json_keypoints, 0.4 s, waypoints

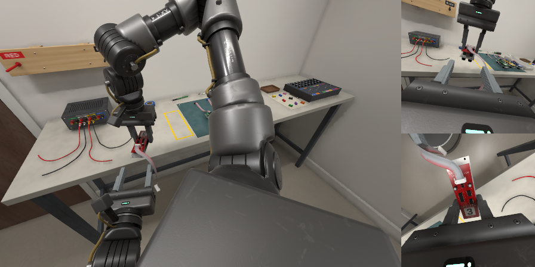R 409 -375 132, 0 0 -100, 92 39 0, 39. L 350 -262 121, 50 -87 0, -87 -50 0, 62. Camera 81 -79 484, 28 -72 -64, -93 -36 0
{"right": {"points": [409.1, -374.6, 252.0, 382.1, -386.4, 132.0, 436.3, -363.4, 132.0]}, "left": {"points": [289.7, -157.9, 122.0, 313.9, -282.5, 121.4, 385.3, -241.3, 121.6]}}

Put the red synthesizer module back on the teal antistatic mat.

{"right": {"points": [405.3, -409.5, 265.1, 395.0, -409.4, 145.1, 415.0, -410.9, 145.1]}, "left": {"points": [289.4, -158.1, 121.8, 313.8, -282.6, 121.5, 385.1, -241.4, 121.7]}}
